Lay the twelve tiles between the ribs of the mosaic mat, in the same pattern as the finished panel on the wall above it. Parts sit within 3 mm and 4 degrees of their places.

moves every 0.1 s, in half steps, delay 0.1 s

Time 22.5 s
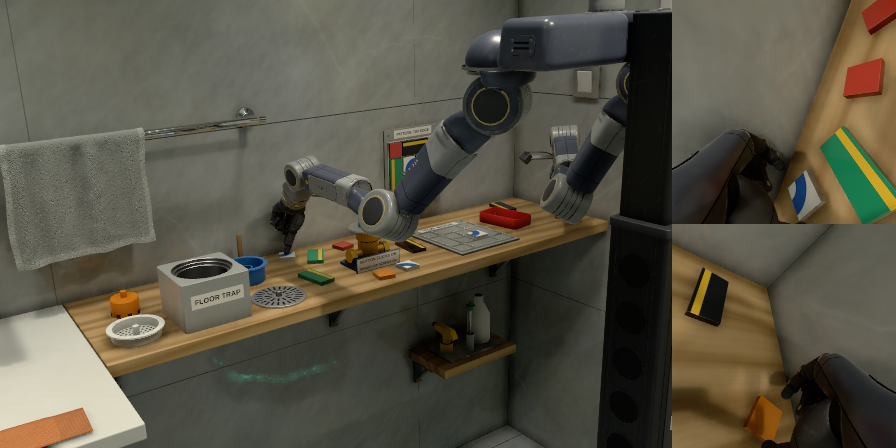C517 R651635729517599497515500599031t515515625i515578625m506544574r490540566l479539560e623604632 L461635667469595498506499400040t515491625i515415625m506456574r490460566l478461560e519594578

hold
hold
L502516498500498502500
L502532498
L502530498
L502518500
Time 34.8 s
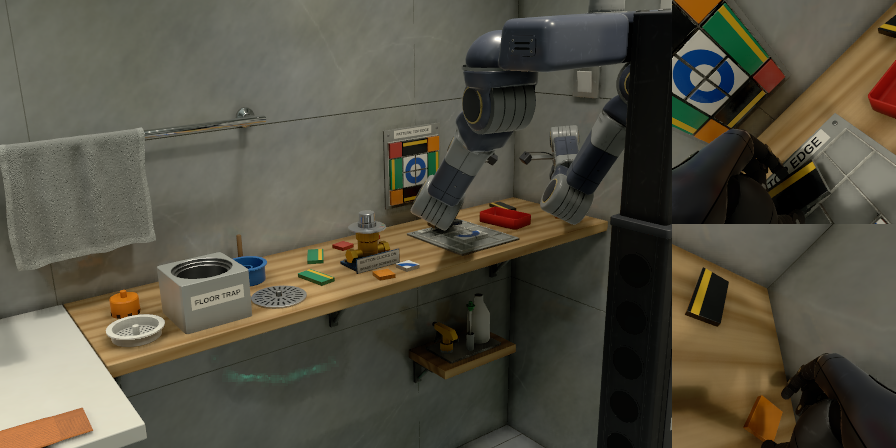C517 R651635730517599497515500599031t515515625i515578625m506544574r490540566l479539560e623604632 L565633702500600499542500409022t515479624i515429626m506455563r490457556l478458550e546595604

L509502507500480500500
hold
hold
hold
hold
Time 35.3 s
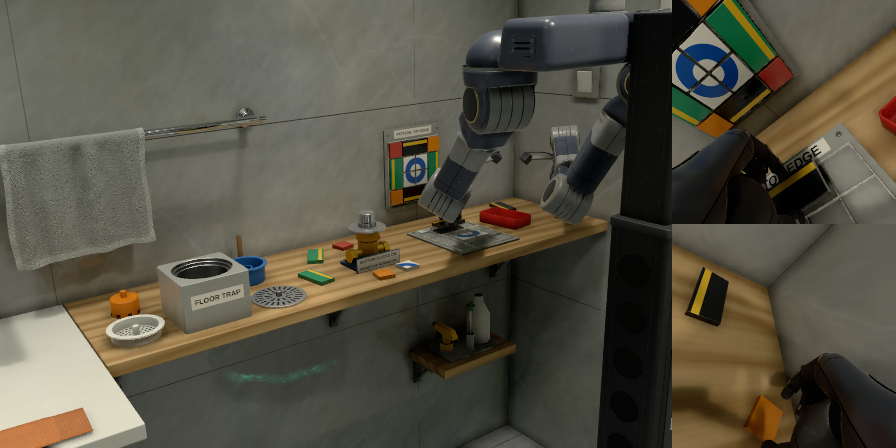C517 R651635730517599497515500599031t515515625i515578625m506544574r490540566l479539560e623604632 L567634704500600500553500415022t515479624i515429626m506455563r490457556l478458550e551593609

hold
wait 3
L500510498
L500520498e498496500
L500520498e498498500
L498514498
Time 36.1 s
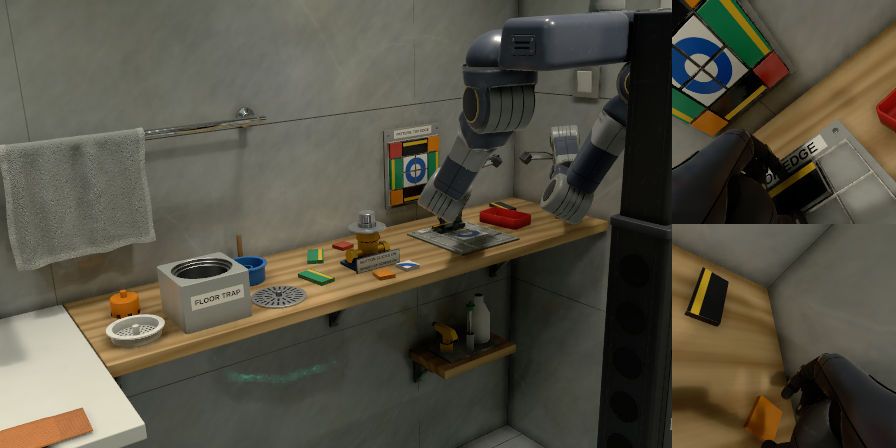C517 R651635730517599497515500599031t515515625i515578625m506544574r490540566l479539560e623604632 L567637704500600500553500415022t515479624i515429626m506455563r490457556l478458550e551593608

hold
R500498498
hold
hold
L500498498
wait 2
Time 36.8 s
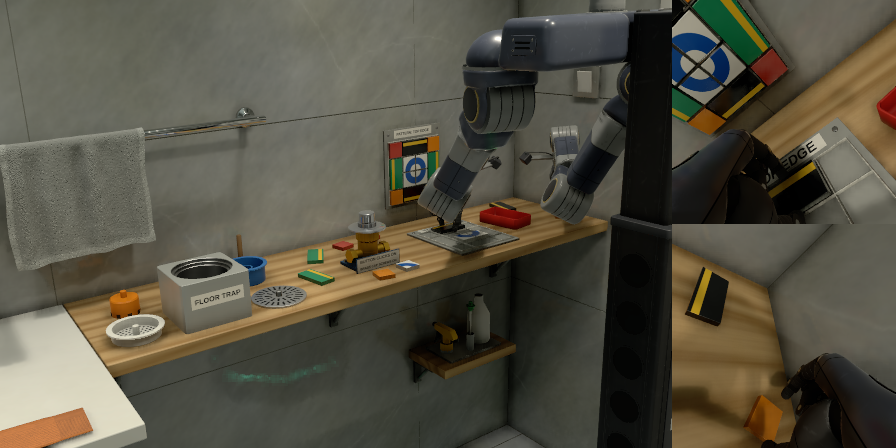C517 R651635730517599497515500599031t515515625i515578625m506544574r490540566l479539560e623604632 L567638704500600499553499415022t515479624i515430626m506455563r490457556l478458550e551593609

hold
R500516498t500503500i500498500 L499502496t500488498i502512497
R498532498500498500500t500506500i500495500 L499504496t500495499i501505499
R498528498 Lt500501500i500499500
R500516498t500505500i500495500 L499500496t500502500i500498500
Rt500505500i500495500 L499488496t500504500i500498500
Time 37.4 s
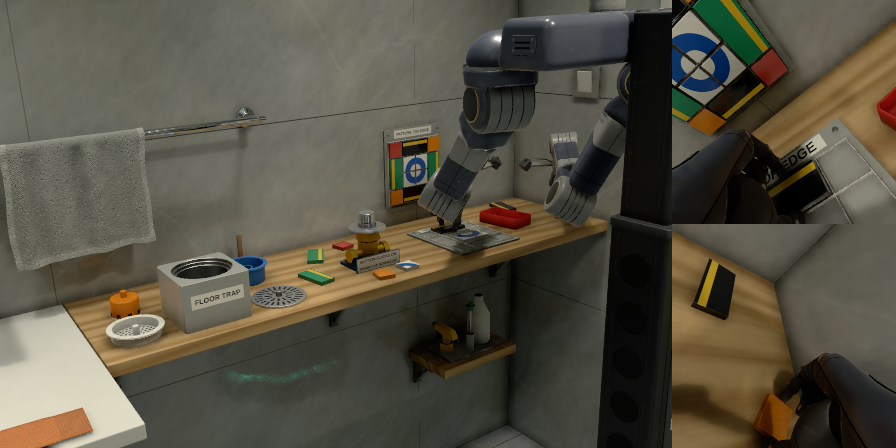C517 R651640730517599497514500599024t515520625i515574625m506544574r490540566l479539560e624605631 L567638704500600500553500415023t515480624i515428626m506455563r490457556l478458550e551593608

Rt501500500i500498500 L499472494500502500500t500505500i500497500
Rt501505499i501495499l500500499 L488458480498512502500i500494500m500501504r500502504l500501503
Rt502511498i502490498m500500497r500500497l500500497 L475454460497526507500i500495500m500502507
Rt502516497i502486497 L463450435495542509500i500497500m500502508r500502507l501502506
R499500496m500500497r500500497 L452446419496552511500t500500501m500500506r500500504l500501503
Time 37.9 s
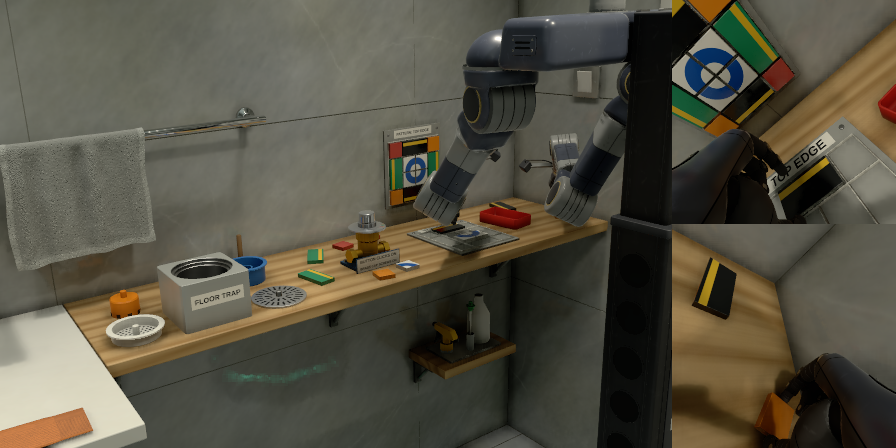C517 R651640730517599497514500599022t515521624i515572625m506544573r490540565l479539558e624605631 L563629698497600498541500409030t515485624i515422626m506457568r490459559l478459553e544596602

R499488496i501486497m500500497r500500497l501501498 L446454410498558512500m500499505r500500504l501502504
R495474497500498500500m500500497l501501498 L446468408498560514500r500500502l501501503e459528416
R477464494502492500500t501510498i501490498m500500497r500500497l501501498 L446480406498560514500r500500502
R453458486502486500500t501507499i501494500m500500497r500500497l500500498 L446490406498558514500r500500502l500500502
R427458478500480498500m500500497l500500498 L446496406500558514500
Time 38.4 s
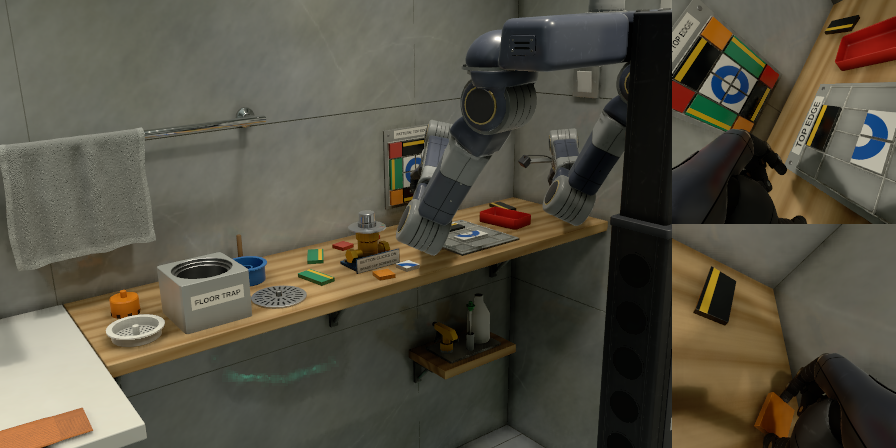C517 R647635729517599498510500599021t515521625i515572625m506544568r490540561l479540555e623605630 L548620674484599503488501401031t515485625i515422626m506456574r490459564l479461558e536605578

R406458473500474500500t500507499r500501498 L446500406502560514500r500501501
R396468471500470500500i500493499m500501498l500501499e484496476 L445506404504560512500r500501501
R394478471500468500500 L445510404506560511500
R392488471500468500500 L443518404508560511500
R391494470498468500500 L444528406508560511500
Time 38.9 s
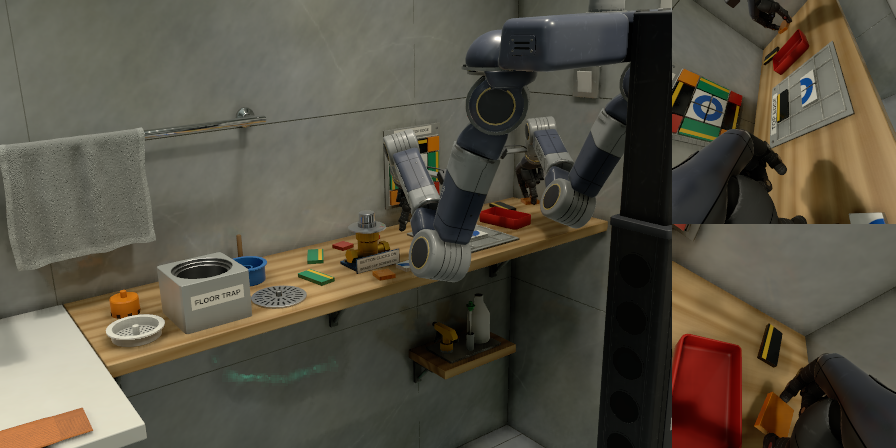C517 R624627723518598503487500599022t515522625i515572626m506544565r490541558l478541553e621605625 L534620652477596517442500419031t515485625i515422626m506456574r490460566l478461559e542610560

R391500470498468500500 L444544408508558509500
R392508471500468502500 L447556412509556507500
R394520471500470502500e489496484 L458554428507544505500
R400530472500472500500 L471542450505530503500
R421532479500478500500 L486526474502516502500
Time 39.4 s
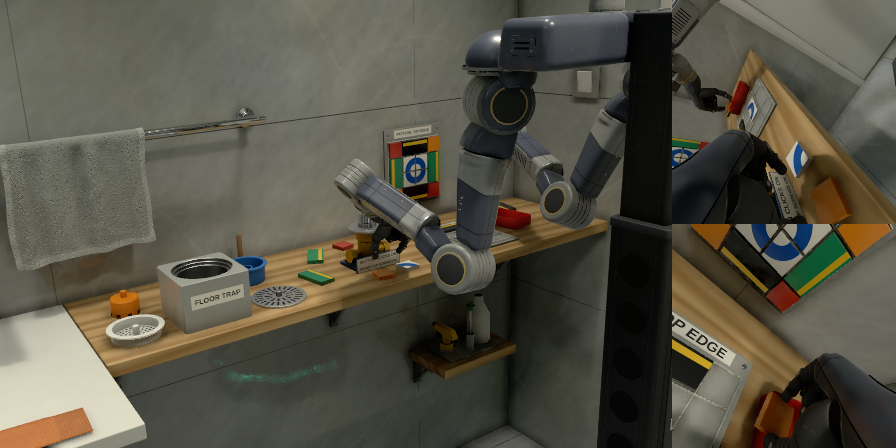C517 R594628716516598507458500591022t515522625i514572626m506545565r490541558l478541553e619605620 L520631630483592536410500457031t515485625i515422626m506456574r490460566l478461559e550612552

R449528486500484502500t500508498i501491498r500501499
R476516492t500509498i502490498m500500499l500500499 L502500498
R495506497t500506499i501493499
Rt500507499i501494499m500499500 L502498498498500500500
Rm500500501
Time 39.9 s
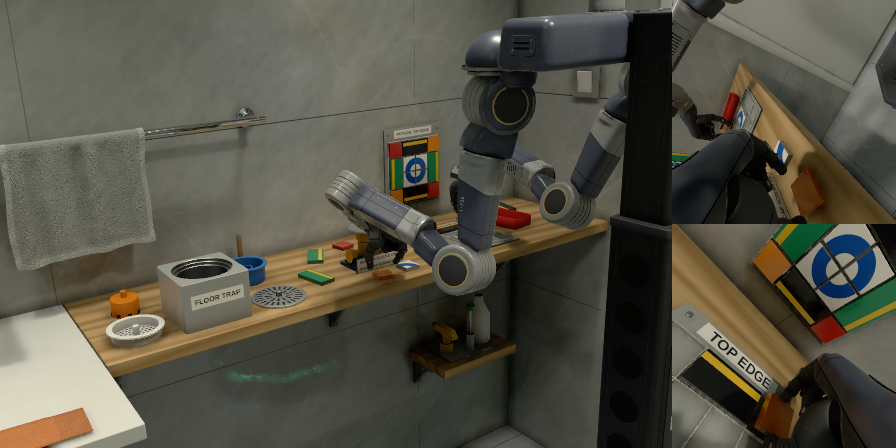C517 R581634712515598509447500585022t515521624i515572626m506545564r490542557l478541552e619605619 L518634627485591538407500463031t515485625i515422626m506456574r490460566l478461559e550612551

Rl501500501 L502500500
hold
R504498499500498500500 L504500501
hold
hold
